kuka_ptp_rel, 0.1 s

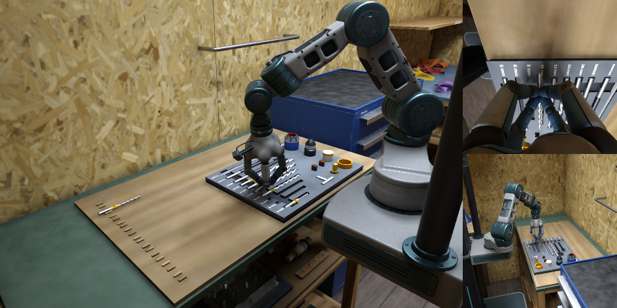R joints 68 -117 29 103 10 53 87, 393 97 80, 1 -14 -99, 70 -70 11, 5, tips 0 -12 155, 12 0 155, 0 12 156, -13 0 156. Torso joints 580. Base. Camera -178 757 567, 67 -62 -42, -69 -73 -3

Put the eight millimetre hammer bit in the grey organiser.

PTP_REL {A1 1.02, A2 -0.67, A3 -0.43, A4 1.80, A5 -0.23, A6 -1.20, A7 0.00}
GRIP(0.0)
SET_index({index_x -1.0, index_y 0.0, index_z -1.0})
SET_middle({middle_x 0.0, middle_y -1.5, middle_z -1.5})
SET_ring({ring_x 1.0, ring_y 0.0, ring_z -1.0})
